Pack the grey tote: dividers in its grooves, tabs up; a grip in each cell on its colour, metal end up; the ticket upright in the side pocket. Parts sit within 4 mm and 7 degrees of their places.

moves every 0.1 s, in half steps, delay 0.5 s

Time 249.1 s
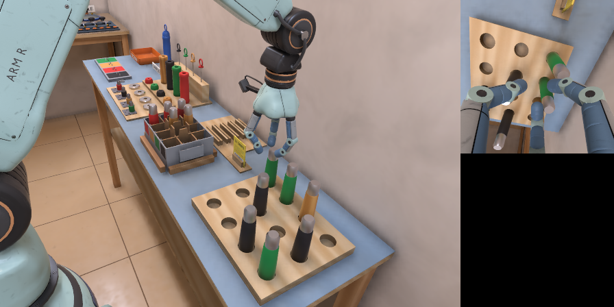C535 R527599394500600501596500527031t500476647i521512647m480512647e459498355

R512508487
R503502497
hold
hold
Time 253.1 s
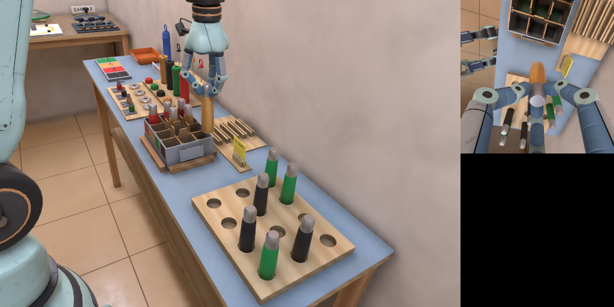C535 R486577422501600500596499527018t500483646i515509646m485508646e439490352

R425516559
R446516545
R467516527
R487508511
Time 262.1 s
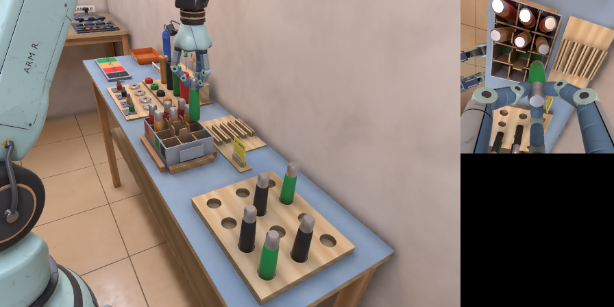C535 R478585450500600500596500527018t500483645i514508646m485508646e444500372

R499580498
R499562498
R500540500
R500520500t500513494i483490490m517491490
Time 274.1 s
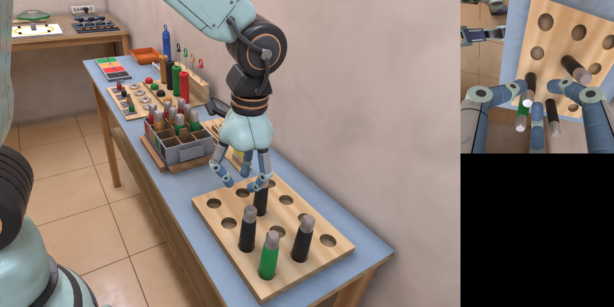C535 R510598362500600501596500527030t500477646i520512646m480512646e439487342

R510508481497500499500
hold
hold
hold
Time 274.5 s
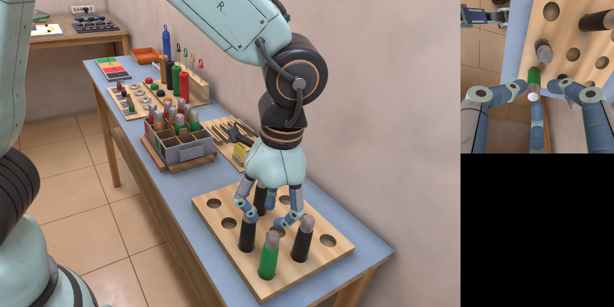C535 R520600343500600501596500527030t500477646i520512646m480512646e446489340

R501520502
R501538502t500505500i497498500m504498500
R500538500t500509500
R500528500t500504500i497498500m504498500
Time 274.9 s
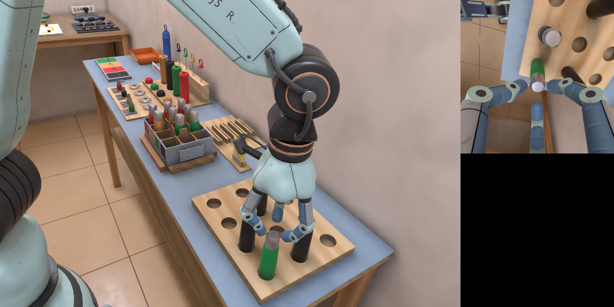C535 R522601339500600500596500527030t500477646i520512646m480512646e449490340

R500512500t500504500i497498500m504498500
R500504500t500502499i497498499m503498499
Rt500510496i488493494m512493494
Rt500516491i480488487m520488487
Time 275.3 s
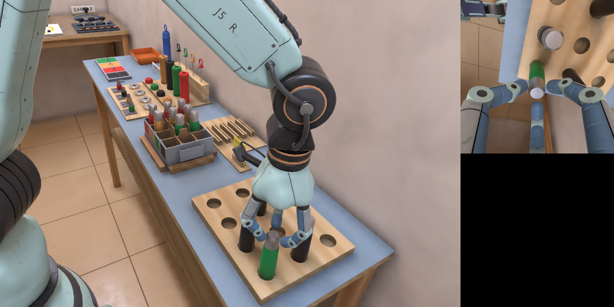C535 R522606340500600500596500527027t500479646i519511646m481511646e452491340

Rt500518490i478487485m522487485
Ri478487486
R500496500
R500482500m521488487
R500464500
R499436503
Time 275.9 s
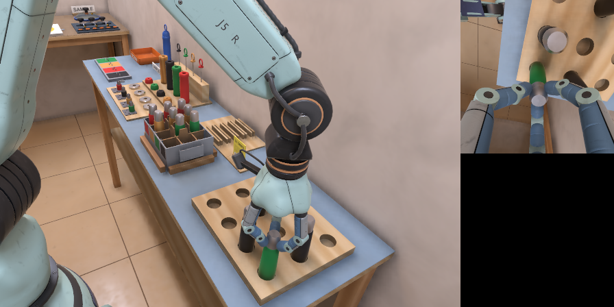C535 R522609339500600500596500527019t500484646i516509646m485509646e454492340

R496412508
R490398514
R485396522
R477404538
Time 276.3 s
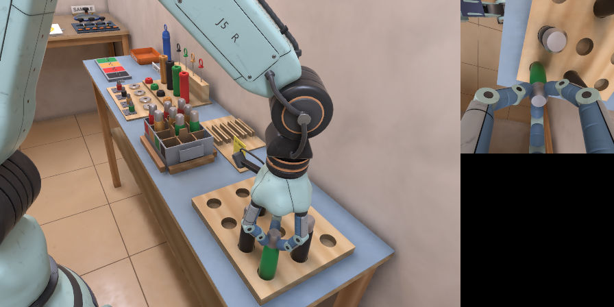C535 R522607339500600500596500527018t500485645i516509645m485509645e453491340

R470416551
R460430567
R451452577
R446474587
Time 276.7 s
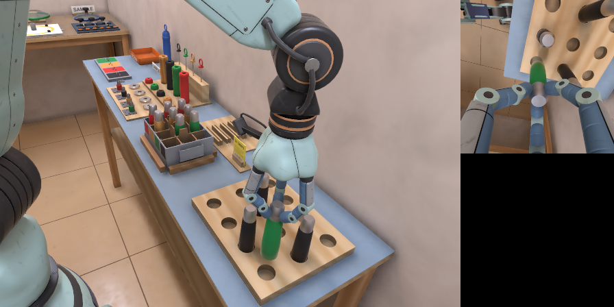C535 R521590341500600500596500527018t500485645i516509645m485509645e443488339

R443492590
R442506593
R444514592
R444520592
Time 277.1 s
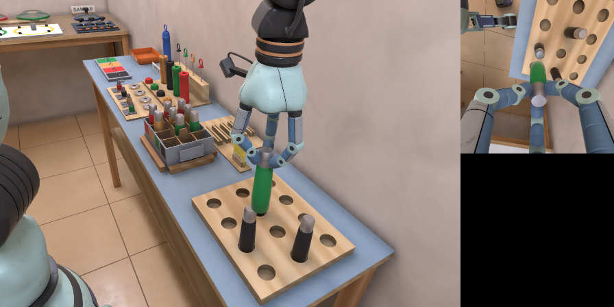C535 R515571352501600499596500527018t500485645i516509645m485509645e431485339

R444520592
R444520592
R443520590
R444522592
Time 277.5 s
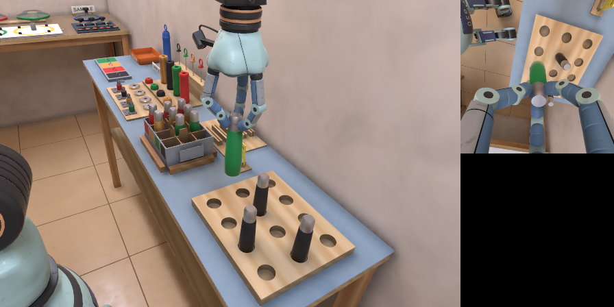C535 R502568371501600499596499527018t500485645i516509645m485509645e424484337

R444522592
R443522595
R443522595
R444522592
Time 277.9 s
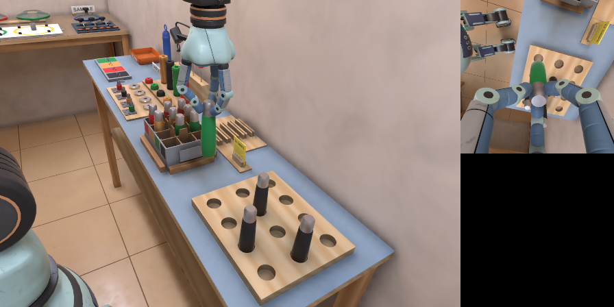C535 R490572390501600499596499527018t500485645i516509645m485509645e426484336

R444522592
R445524590
R449524582
R463524562
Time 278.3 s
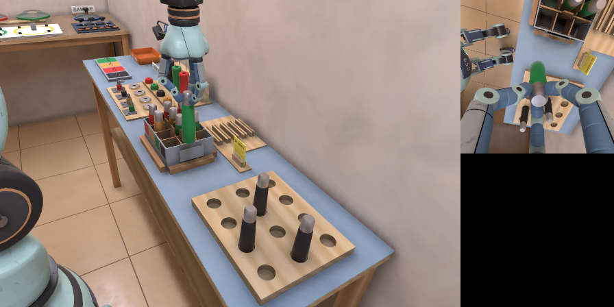C535 R477576410501600499596499527018t500485645i516509645m485509645e431486341

R477520538
R489512517
hold
hold
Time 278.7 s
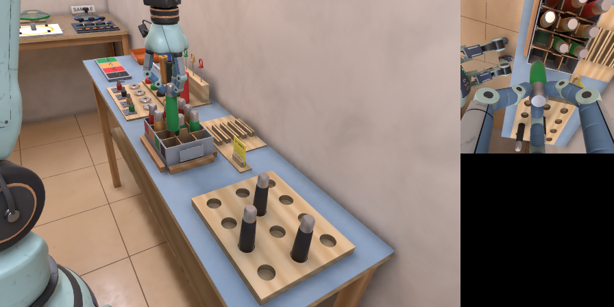C535 R465581429501600499596499527018t500485645i516509645m485509645e434489352

hold
R500524500
R497552499
R497576499
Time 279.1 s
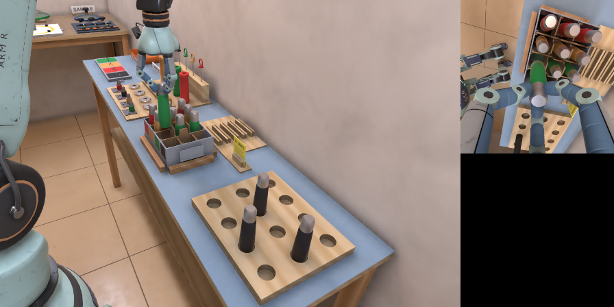C535 R458584438500600500596500527018t500485645i516509645m485509645e435492360

R500588500
R500580500
R499562498
R499538498i479486487
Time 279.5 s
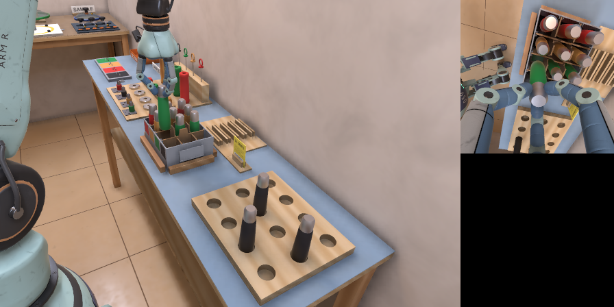C535 R458588438500600500596500527018t500485645i516509645m485509645e435492360

R500520500t500513494i484490491m516491491
R500508500t500504498i494496497m506497497
Rt500499500i501501500m499500500
Rt500497500i502502500m497501500
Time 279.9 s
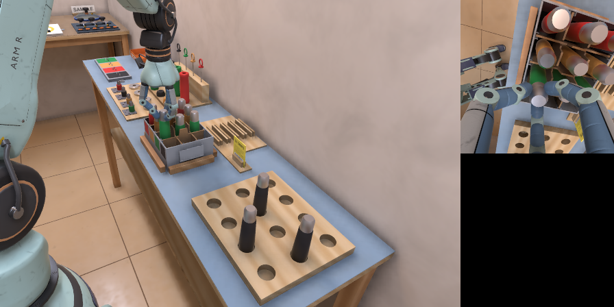C535 R458605438500600500596500527018t500485645i516509645m485509645e438495367

Rt500496500i503502500m497502500
hold
Ri501500500
Rt500498500m498501500
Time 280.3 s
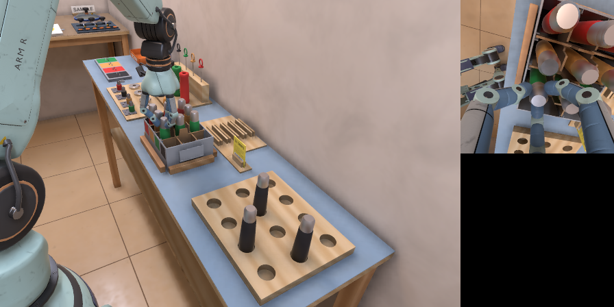C535 R458609438500600500596500527019t500484646i517509646m485509646e438497369

Rt500497501i501500501
Rm498501501
hold
Rt500499500
hold
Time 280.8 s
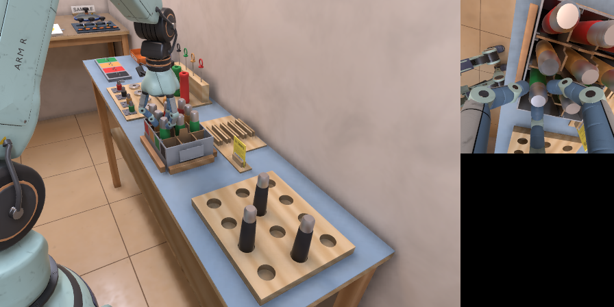C535 R458609438500600500596500527028t500479646i520511646m481511646e438497369

R500498500
R502486499
R505470496
R519454482
R538446463
R555456446
R568472435
R573486431
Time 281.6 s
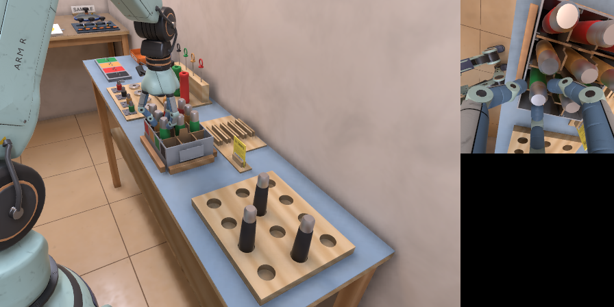C535 R458608438500600500596500527032t500476647i521512647m479512647e438496368

R573494431
R573500431
R573502431
R573504431
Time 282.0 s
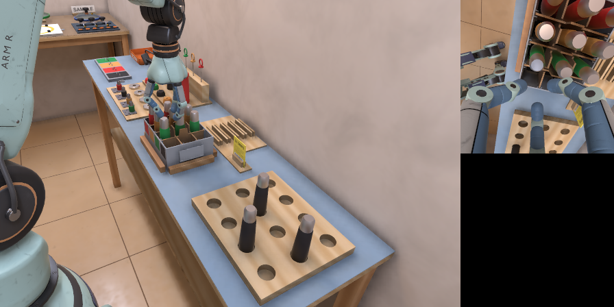C535 R466598431500600501596500527032t500476647i521512647m479512647e438492360

R573506431
R573506431
R573506431
R575506431
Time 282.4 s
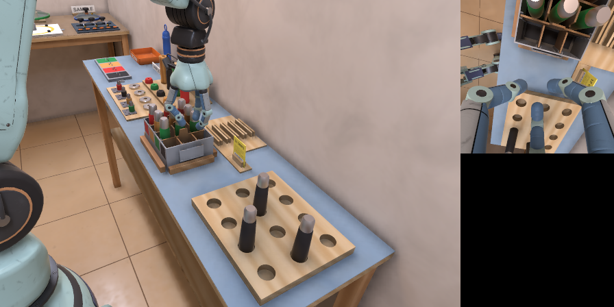C535 R482596416500600501596500527032t500476647i521512647m479512647e439490353

R573508431
R569510433
R565510438
R546512456
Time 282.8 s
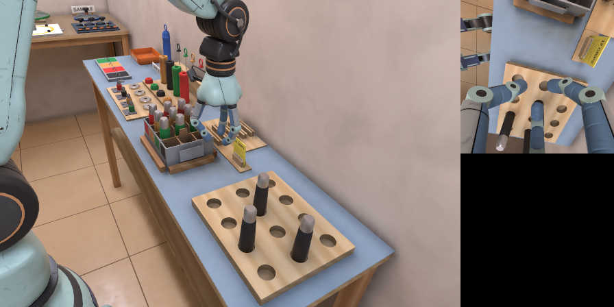C535 R498597402500600501596500527032t500476647i521512647m479512647e442490351

R528512473
R513508489
hold
hold
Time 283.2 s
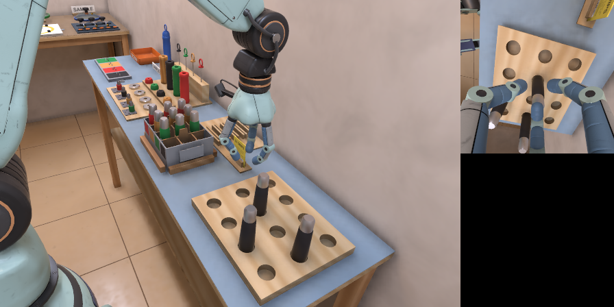C535 R514599387500600500596500527032t500476647i521512647m479512647e449492350

hold
R500518500
R500536500t500505500i495498500m505497500
R498538501
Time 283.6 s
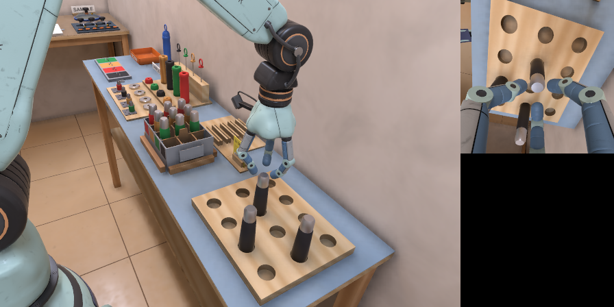C535 R522601380500600500596500527032t500476646i521512647m479512647e453494350

R498526501t500505500i495497500m505497500
R500514500t500505500i495497500m505497500
Rt500501500i498499499m502499499
Rt500507496i490494494m510494494
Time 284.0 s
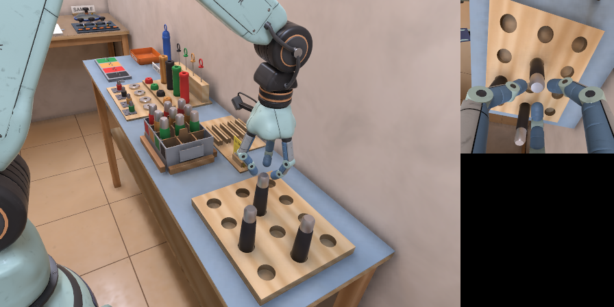C535 R522603380500600500596500527032t500476646i521512647m479512647e454494350

Rt500514492i481489488m519489488
Rt500519490i477487485m524487485
Rt500518491i477487485
R500496500
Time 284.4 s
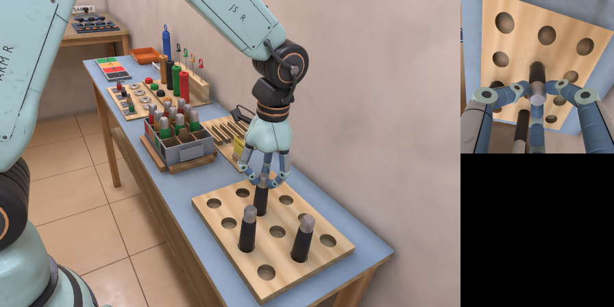C535 R522609380500600500596500527021t500481647i516510647m484509647e456495351

R500482500
R496466506
R480458533
R462456565
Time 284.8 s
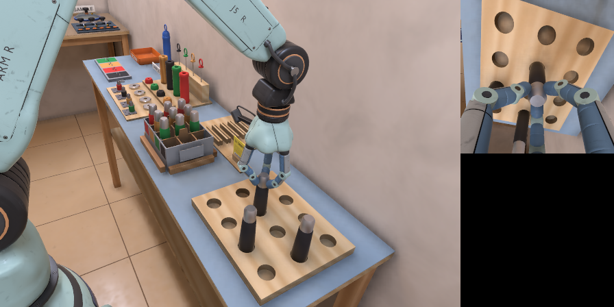C535 R522609380500600500596500527018t500483646i515509646m485508646e456495351

R449460584
R445464590
R445468590
R446470592
